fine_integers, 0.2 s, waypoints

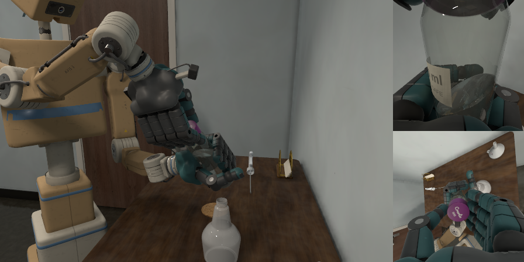R 622 209 377, -10 63 -77, 52 -63 -58, 46, tips 0 -39 184, 43 33 186, 14 33 186, -14 33 186, -43 33 186. L 664 339 287, 83 48 28, 54 -62 -57, 0, tips 0 51 180, 43 31 140, 14 31 140, -14 31 140, -43 31 140. Camera 1205 -149 547, -81 54 -25, 56 83 -1
62164,20924,37735,-23485,-7109,-1198,4625,0,-3911,18443,4273,3294,18575,1424,3294,18575,-1424,3301,18576,-4273,3289,18574,66380,33894,28740,-14906,856,-16657,0,0,5127,17957,4273,3149,13977,1425,3149,13977,-1424,3150,13976,-4273,3150,13976

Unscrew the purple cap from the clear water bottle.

62172,20940,37652,-21956,-11374,-2769,3087,0,-2389,18228,4273,2501,18429,1424,2618,18370,-1424,2625,18372,-4273,2497,18429,66396,33835,28787,-15096,875,-16595,0,0,5631,18106,4273,3387,13635,1424,3387,13635,-1424,3387,13635,-4273,3387,13636
